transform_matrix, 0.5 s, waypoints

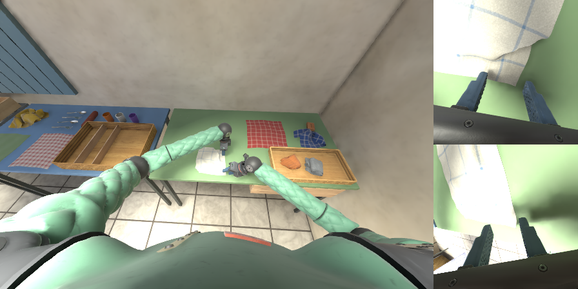R 555 -68 841, 20 60 -78, -4 -79 -61, 40. L 726 -48 832, 0 -1 -100, 100 -4 0, 55. Base. Head 0 52. Camera 138 -3 1667, 61 0 -79, 0 -100 0
right matrix: 0.980 -0.040 0.196 0.555 -0.151 -0.788 0.596 -0.068 0.131 -0.614 -0.778 0.841; gripper: 0.040
left matrix: 0.039 0.999 0.001 0.726 0.999 -0.039 -0.007 -0.048 -0.007 0.002 -1.000 0.832; gripper: 0.055
base: 0.000 0.000 0.000
head: 0.001 0.908

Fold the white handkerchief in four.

right matrix: 0.980 -0.039 0.196 0.555 -0.150 -0.789 0.596 -0.074 0.131 -0.613 -0.779 0.861
left matrix: 0.038 0.999 0.001 0.726 0.999 -0.038 -0.006 -0.048 -0.006 0.001 -1.000 0.856
head: 0.003 0.908
